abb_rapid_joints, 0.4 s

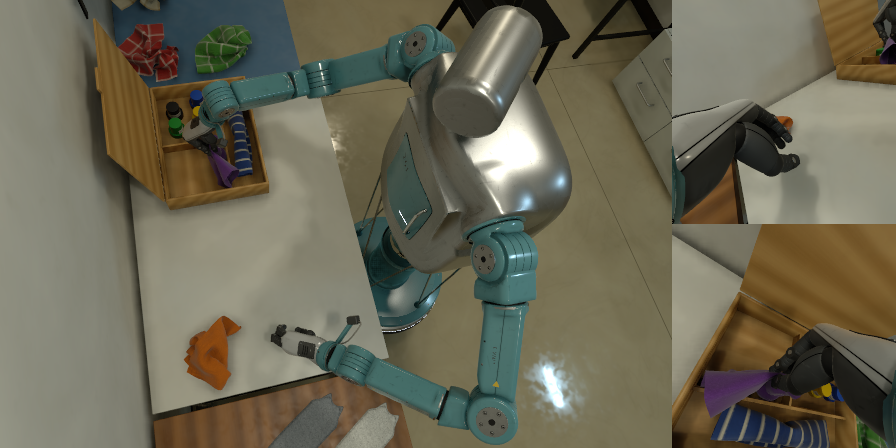R joints 46 24 -25 80 23 -91 36, 572 -282 110, -25 9 -97, 91 -32 -26, 0, tips 12 34 125, 24 44 123, 2 51 127. L joints 23 65 -46 111 55 -23 34, 453 236 92, 6 -44 -89, -96 22 -18, 20, tips 15 -29 124, 21 -65 125, 4 -64 125. Torso joints 321. Base. Camera 531 404 1275, -20 -33 -92, -96 23 12
T_ROB_R: MoveAbsJ [45.8,24.3,-25.0,80.4,22.5,-90.9,36.0], vmax, fine, tool0;
T_ROB_R: g_MoveTo 0.0;
T_ROB_R: Set_thumb [11.6,34.2,124.9];
T_ROB_R: Set_index [24.4,44.0,123.5];
T_ROB_R: Set_middle [2.0,51.4,126.7];
T_ROB_L: MoveAbsJ [23.4,65.2,-45.9,111.0,54.7,-22.9,34.2], vmax, fine, tool0;
T_ROB_L: g_MoveTo 20.4;
T_ROB_L: Set_thumb [15.0,-29.2,124.2];
T_ROB_L: Set_index [20.9,-64.6,124.9];
T_ROB_L: Set_middle [4.3,-64.5,125.3];
Set_torso [321.2];
Set_base [0.0,0.0,0.0];

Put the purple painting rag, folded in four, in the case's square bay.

T_ROB_R: MoveAbsJ [47.9,22.7,-26.7,71.6,23.1,-81.8,28.9], vmax, fine, tool0;
T_ROB_R: Set_thumb [17.5,59.2,115.9];
T_ROB_R: Set_index [19.1,36.1,119.3];
T_ROB_R: Set_middle [4.8,42.3,121.6];
T_ROB_L: Set_thumb [15.3,-28.3,124.0];
T_ROB_L: Set_index [20.8,-64.5,124.9];
T_ROB_L: Set_middle [4.3,-64.4,125.3];
Set_base [0.0,0.1,0.0];
